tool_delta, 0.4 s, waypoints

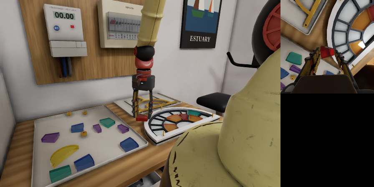R 12 291 628, -2 100 0, 94 2 -35, 52. Base. Camera 361, 0 30 96, 100 0 0

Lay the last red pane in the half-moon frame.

R548600501498501500495
